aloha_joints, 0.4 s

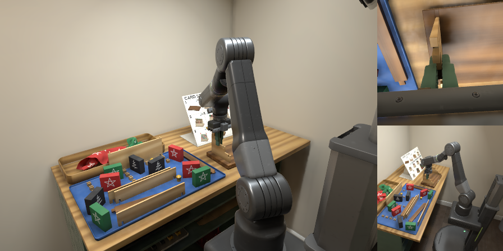R joints 24 40 80 0 60 -20, 515 -273 97, 0 0 -100, -8 -100 0, 6. Torso joints 403. Base. Camera -268 495 618, 75 -56 -36, -60 -80 -2
[0.418, 0.700, 1.396, 0.005, 1.043, -0.345, 0.05, 0.403, 0.000, 0.000, 0.000]

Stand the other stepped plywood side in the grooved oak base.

[0.419, 0.709, 1.402, 0.004, 1.025, -0.345, 0.00, 0.403, 0.000, 0.000, 0.001]
